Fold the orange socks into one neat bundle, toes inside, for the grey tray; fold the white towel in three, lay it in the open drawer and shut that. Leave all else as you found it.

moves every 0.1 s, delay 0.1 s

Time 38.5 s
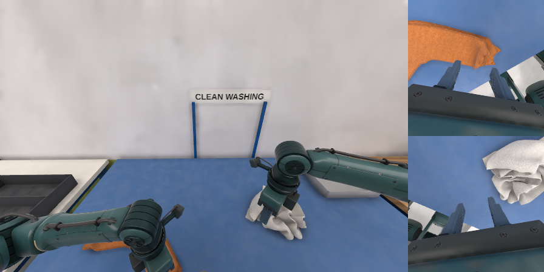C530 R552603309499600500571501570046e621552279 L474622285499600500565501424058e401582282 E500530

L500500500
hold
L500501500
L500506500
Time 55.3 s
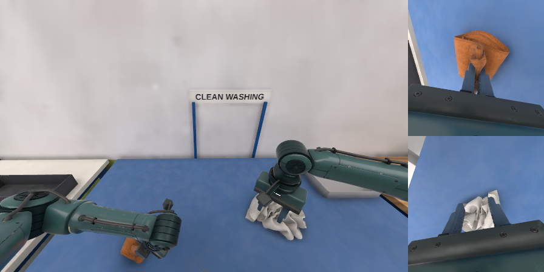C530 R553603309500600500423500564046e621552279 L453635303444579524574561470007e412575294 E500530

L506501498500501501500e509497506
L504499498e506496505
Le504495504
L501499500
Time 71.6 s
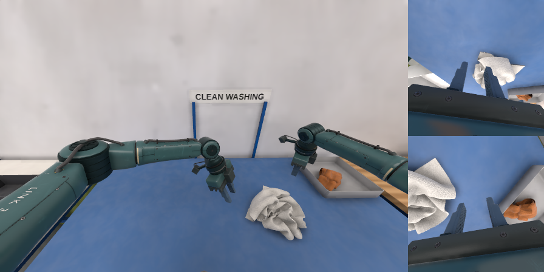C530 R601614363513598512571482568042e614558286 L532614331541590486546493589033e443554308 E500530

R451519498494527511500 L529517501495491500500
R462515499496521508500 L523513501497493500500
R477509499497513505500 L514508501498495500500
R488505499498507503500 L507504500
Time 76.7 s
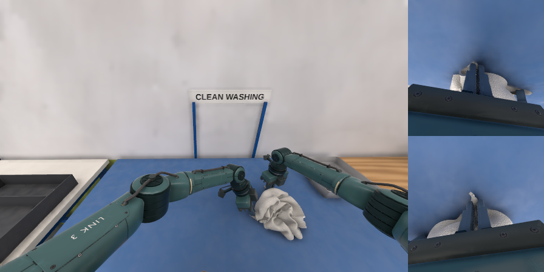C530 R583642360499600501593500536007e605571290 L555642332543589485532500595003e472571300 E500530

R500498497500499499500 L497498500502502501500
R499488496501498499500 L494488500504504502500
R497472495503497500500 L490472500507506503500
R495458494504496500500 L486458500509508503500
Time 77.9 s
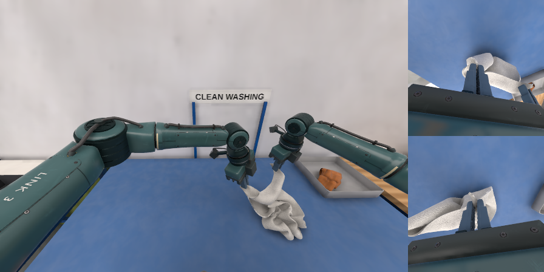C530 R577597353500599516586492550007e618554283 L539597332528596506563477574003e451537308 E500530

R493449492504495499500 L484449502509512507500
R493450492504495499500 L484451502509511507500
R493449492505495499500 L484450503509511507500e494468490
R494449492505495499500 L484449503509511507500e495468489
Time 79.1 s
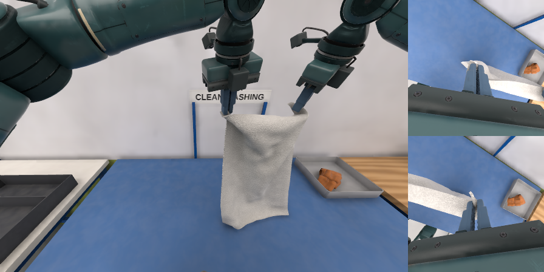C530 R568526340500593537573474564007e615514278 L517526336504593537597488520003e447497292 E500530

R495465493504497498500e492474490 L489466503505507507500
R497478496503498499500e495484493 L493478502503504504500
R499490499 L497490502502502502500
L499498501501501501500
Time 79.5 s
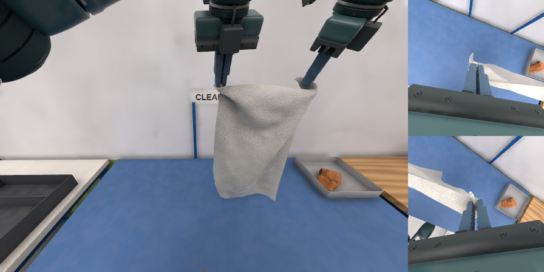C530 R566512337500591542569470565007e612505275 L513513337500591542599496510003e448492289 E500530

hold
hold
hold
hold
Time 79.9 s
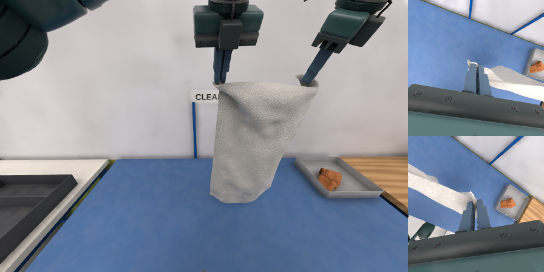C530 R566512337500591542569470565007e612505275 L513513337499590543599496510003e448492289 E500530

hold
R500506500 L500506500
R500512499 L500512498499500500500
R500519494498500500500 L500520492497500500500
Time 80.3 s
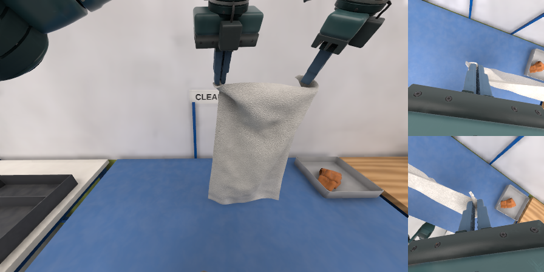C530 R566513337500591542569470565007e613506275 L513514337499590543599496510003e448493289 E500530

R500525486496500501500 L501525485496500500500
R500527476494500500500 L501527476494500500500
R500527468493499500500 L500527468492500500500
R500528465492499500500e514510487 L499528465491500500500
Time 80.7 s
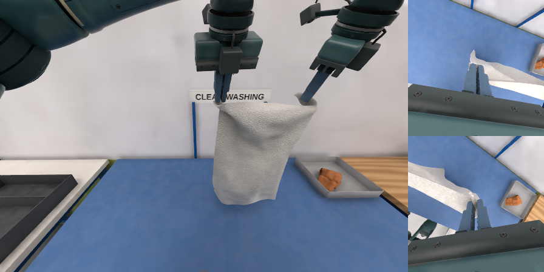C530 R565525330500593536569474567007e619512271 L513526329500593536599496510003e442497292 E500530

R500529465491500500500 L500530465491500500500e492506504
R501532466491500500500 L501533466491500500500
R501534466491500500500 L500534466491500501500
R501534466491500500500 L500534466491500501500
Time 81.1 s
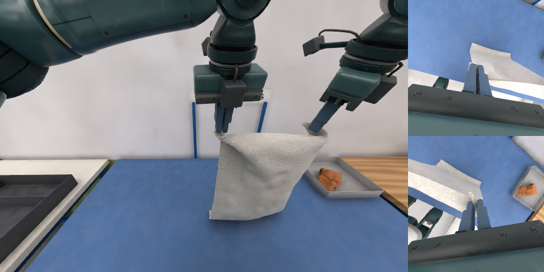C530 R566539314500597524569483570007e625518266 L513540314500597524599498511003e439501295 E500530

R500534466491500500500 L500534466491500500500
R500534465491500500500 L500535466491500500500
R501534466491500500500 L500534466491500500500e500511507
R501533467491500500500 L501533467492500500500e501510506
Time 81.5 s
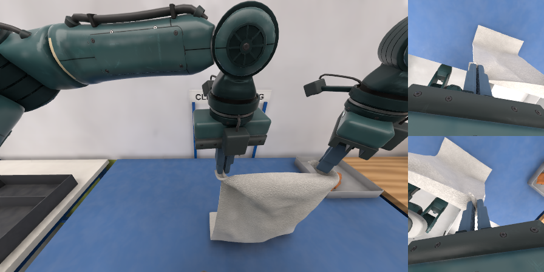C530 R566554299500599512569492572007e630525260 L513555298499599511599499511003e439506298 E500530

R500531469492500500500 L500531469492501500500
R500523477494500500500 L500524476494501500500
R500514486496500500500 L500514486496500500500
R500507492497500500500 L500507493
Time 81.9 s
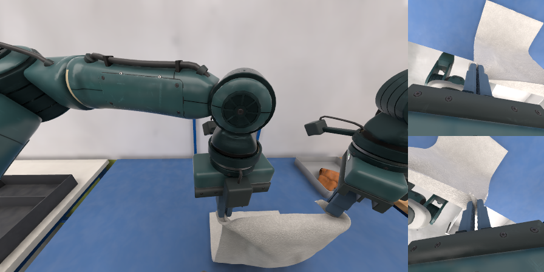C530 R566565288500600502569498572007e632529257 L514566287500600502599500511003e440510300 E500530

hold
hold
hold
hold
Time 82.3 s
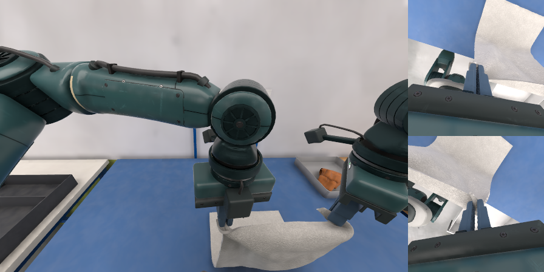C530 R566567286500600500570500572007e633530257 L514568285500600500599500511003e440511301 E500530

hold
hold
hold
R500499508 L499499507
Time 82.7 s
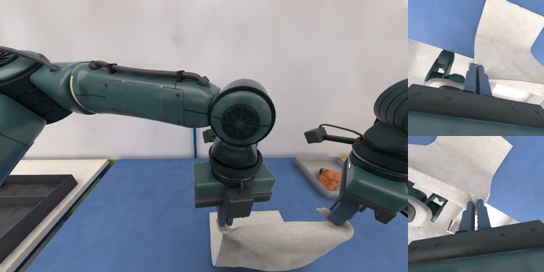C530 R566567286500600500569500572007e633530257 L514568285500600500599500511003e440511301 E500530

R500498517e497494506 L499498515
R500499528501500500500 L499499527
R500501537502499500500 L499501536501500500500
R500508541503499500500 L500506540503500500500
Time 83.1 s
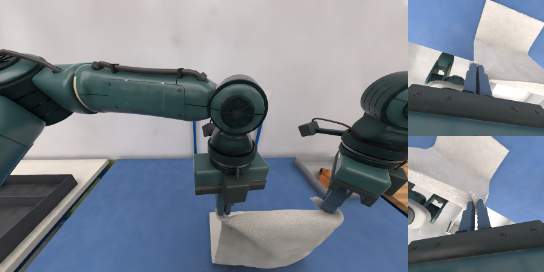C530 R566566293500600500570500572007e631528260 L513567292500600500599500511003e439512302 E500530

R499514543504500500500 L500513542505500500500
R499517542505500500500 L500517542505500500500e499509504
R500519541506500500500 L499519541505500500500e502509504
R500523539506500500500 L500523539505500500500e502511504
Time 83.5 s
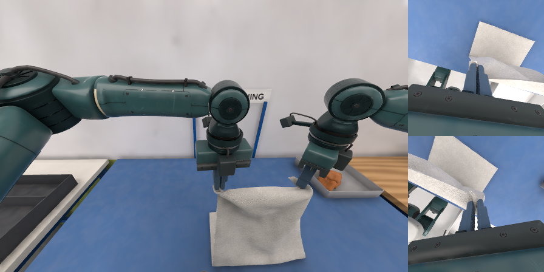C530 R566572312500600505569496572007e627529268 L513572311500600505599500511003e438517303 E500530

R499527538505500500500 L500527537505500500500
R499530536505500500500 L500530535505500500500
R500532534506500500500e493508513 L500532533505501500500
R500535530505500500500e493507512 L500534530505501500500
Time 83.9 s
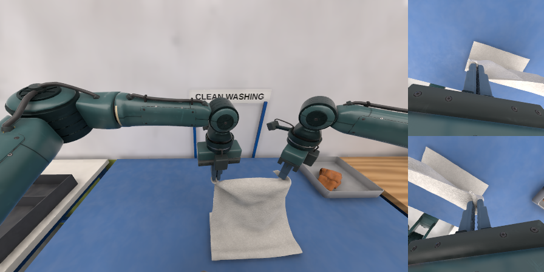C530 R566585331500599513569491572007e623533276 L513586329499599513599499511003e440525306 E500530

R499537526505500500500 L500536526505500499500
R499539520504500500500 L500539519504500499500
R500538512504500501500 L501539511504500500500
R501530497505500501500 L501530497504500500500e504510502
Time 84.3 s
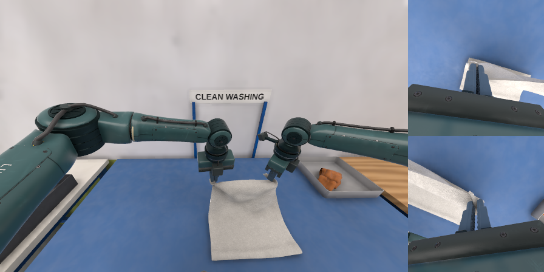C530 R565602341500598519569486571007e620538281 L513602339500598519599498511003e442534308 E500530

R500519483505500500500 L500519483504500500500
R500509472506500500500 L500509472505500500500
R500506466506500500500 L500506466506500500500
R500507466506500500500 L500507466506500500500
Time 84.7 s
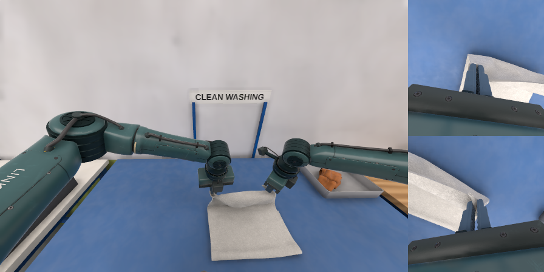C530 R566610333500596527569481570007e626542274 L513610331500597526599497511003e441534308 E500530

R500511468507500500500 L500510468506500501500
R501514471507500500500 L500513471507500501500e512498500
R501516473507500500500 L500516473507500500500
R501519476507500500500e507508485 L500519476507500500500
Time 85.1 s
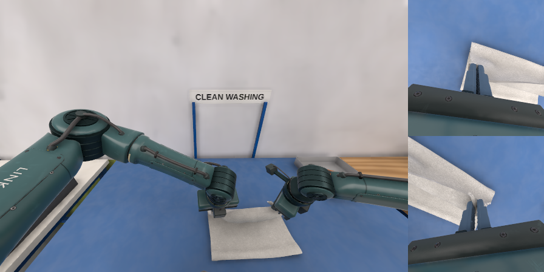C530 R566614319500593537569473567007e631546264 L513615317500593536599496510003e445534308 E500530

R500523478507500500500e505510488 L500523478508500501500
R500525480508500500500e505513489 L500525480508500501500
R500526481508500501500e502513492 L500526481508500500500
R500526482507500500500 L500526483508501500500
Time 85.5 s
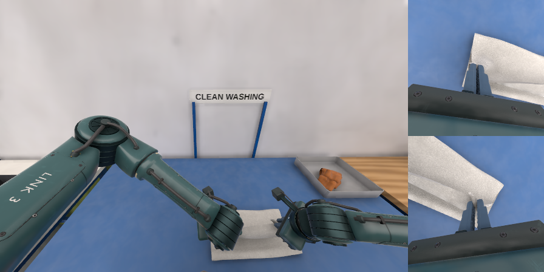C530 R566625309500588548569466563007e632551260 L513625308499588547599496510003e455541308 E500530

R500526483507500500500 L500527483507501500500
R500523486506500500500 L500523485505500500500e508536497
R501518488505500500523 L500517488504500500528e500539496
R500511491 L500511491503500500500e499526497
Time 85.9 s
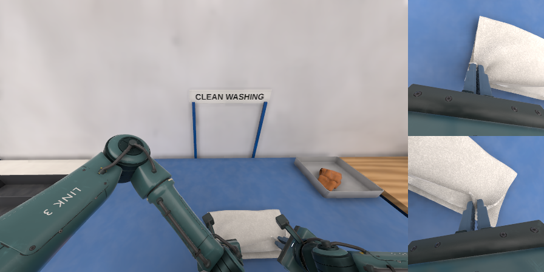C530 R566634303500583555570461560007e632556259 L513635302499584555599495509003e459551308 E500530

R500503493501499500500 L500504493e499514498
R500500495 L500501495e497512498
R500500497500500500500 L500500497e496509499
hold
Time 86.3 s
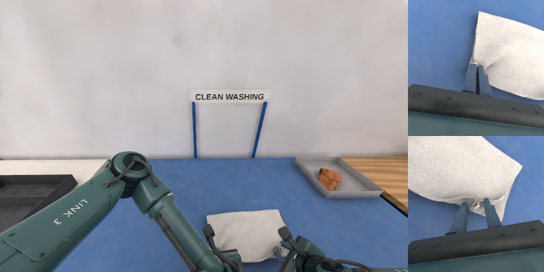C530 R566637300499582557569459560030e632558258 L513638298499582557599495509011e458561306 E500530

hold
hold
hold
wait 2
R501495499495500500500 L500496498496500500500
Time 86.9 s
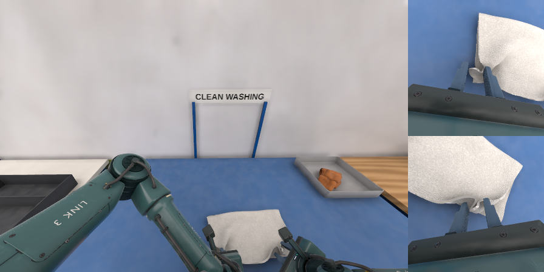C530 R566637299499582557569459559030e632558258 L513638298499582557599494509031e458561306 E500530

R503490498489500500500 L500490496491500500500
R504484497482500499500 L499484493486499500500
R504480496477501499500 L498479492482499500500
R504476497477503500534 L492475492481495498533
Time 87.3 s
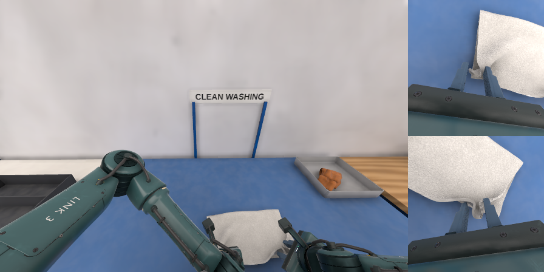C530 R567632298500592539569472566030e634551257 L513632296499590543599496511031e450557308 E500530

R504474501479505501500 L482471494481487497500e462486502
R502473505482508502500 L470467497482479496500
R500474509486511501500 L461466502485473496500
R500476511490513501500 L455469504487472496500
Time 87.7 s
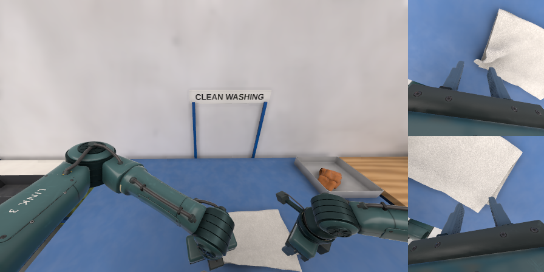C530 R569622299500599514575491566054e633546259 L505621294498598519595496530051e436552308 E500530

R500477512492513501500 L451472505489476497500
R500480511494512500500 L448479505492485499500
R501484510497511500500e498491506 L446488505495496500500e441489469
R502487509499511500500 L443493505498505500500
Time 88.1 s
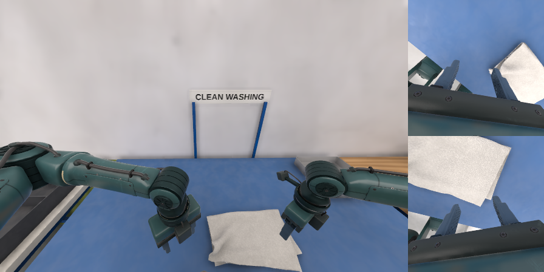C530 R569611304500600500587500549064e631542265 L481608296500600501580500561064e403547296 E500530

R503487509500511500500 L442496506500509500500
R503488509500511500500 L442497506500510500500
R502488509500511500500 L443497507500510501500
R502488508500510500500 L444496507500510501500
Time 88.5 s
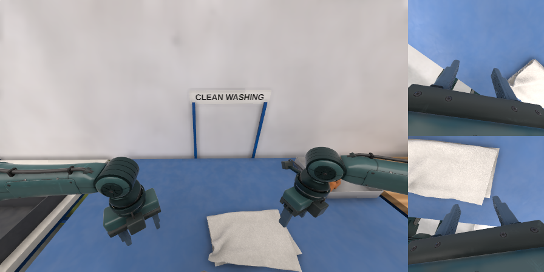C530 R570605308500600500594500534064e630540265 L455606299501600500587499549064e381546273 E500530

R503488508500510499500 L446496506500510501500
R502490507500509500500 L455497505500508500500
R501494505500506500500 L469499504500506500500
R501497503 L482500502
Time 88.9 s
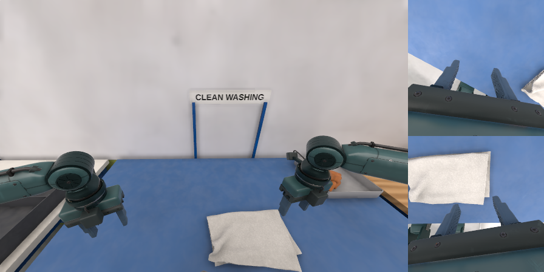C530 R571601311500600500598500521064e630539266 L435605301501600500592499539064e373545258 E500530

R501499501500501500500 L493500501500501501500
hold
R500500500
L500500500
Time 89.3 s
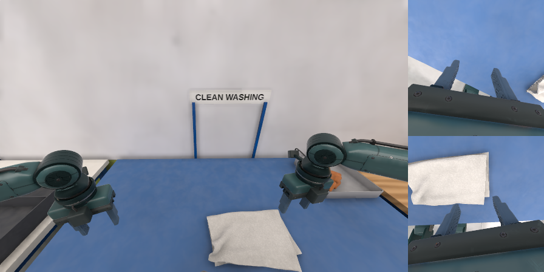C530 R571600312500600500598500519064e630539266 L430605301500600500593500536064e372545254 E500530

B500500498
B499500491
B498499482
B496498472
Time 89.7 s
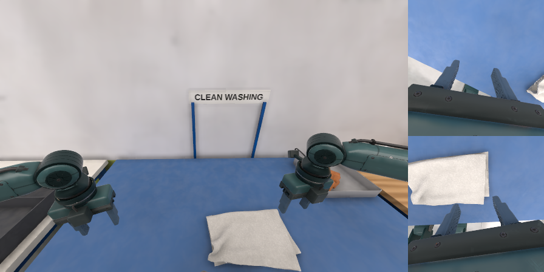C530 R571600312500600500598500519064e630539266 L430605301500600500593500536064e372545254 E500530

B495498463
B494498455
B493498447
B493498440
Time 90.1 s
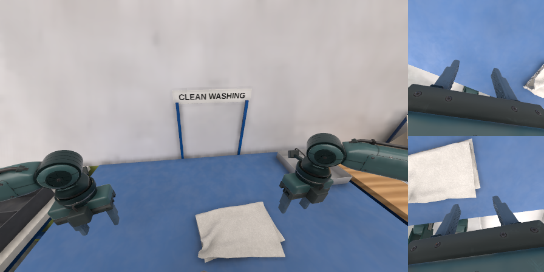C530 R571600312500600500598500519064e631539263 L430605301500600500593500536064e373545256 E500530

B492498434
B491497429
B490497426
B490497422
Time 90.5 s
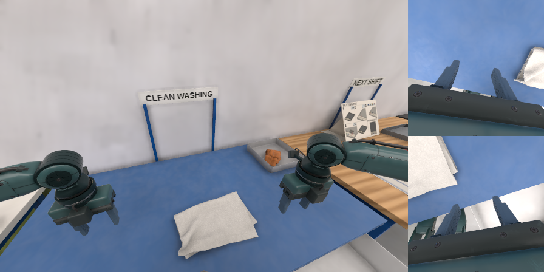C530 R571600312500600500598500519064e632539262 L430605301500600500593500536064e373545257 E500530

B490497422
B490497421
B491497423
B491497424
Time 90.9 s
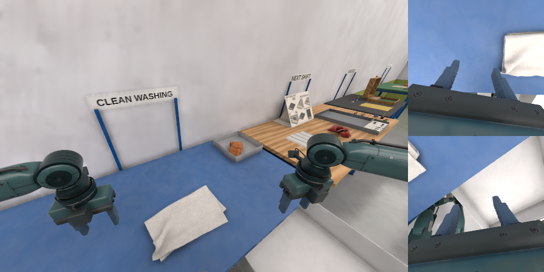C530 R571600312500600500598500519064e631539262 L430605301500600500593500536064e373545257 E500530

B491497428
B491497432
B492497438
B493498443
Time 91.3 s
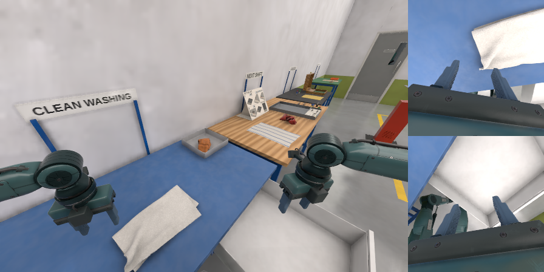C530 R571600312500600500598500519064e631539263 L430605301500600500593500536064e373545257 E500530

B494498451
B495498458
B496498467
B497499477
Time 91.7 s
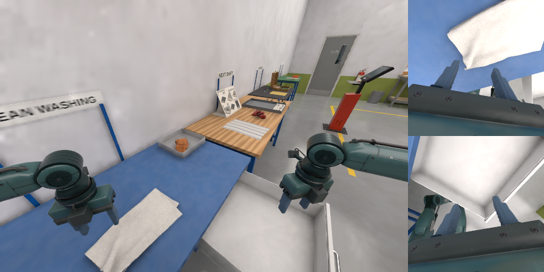C530 R571600312500600500598500519064e630539265 L430604301500600500593500536064e372545255 E500530

B498500486
hold
hold
hold
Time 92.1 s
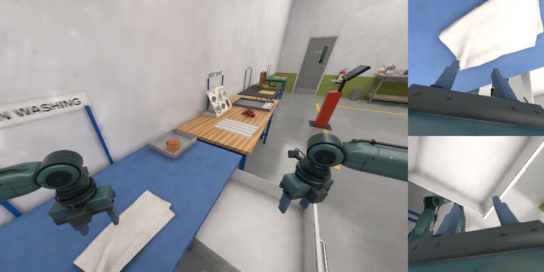C530 R571600312500600500598500519064e630539266 L430605301500600500593500536064e372545254 E500530

hold
R498500500
R490501502501498501500 L499501499500498500500
R479502504502495502500 L498502499500496500500
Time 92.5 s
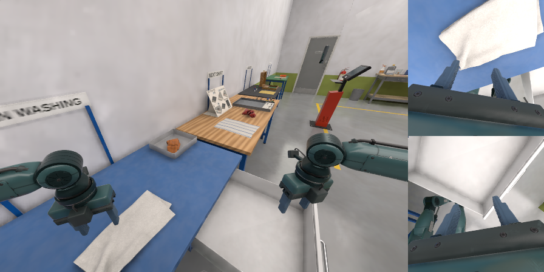C530 R570600312500600500598500519064e629539267 L430605301500600500593500536064e372545254 E500530

R462503508504490503500 L497503498500493500500
R447505511506487504500 L496504497500490500500
R440505512507486505500e471498539 L495505497500488500500
R437505512507485505500e466499540 L494505497500487500500
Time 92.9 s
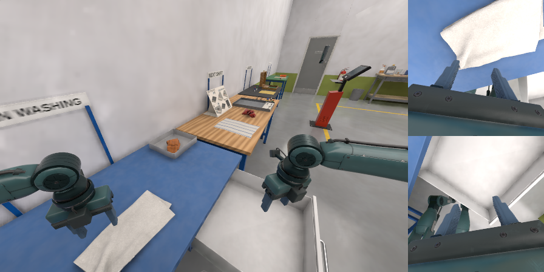C530 R551602316494600506594503535064e619538282 L429606300500600500588500547064e371546251 E500530

R437505513507485505500e462500538 L494504497500487500500
R436506513507484506500 L495504497500488500500
R436505513508484506500 L495504497500488500500
R436504513508485506500 L495504497500487500500
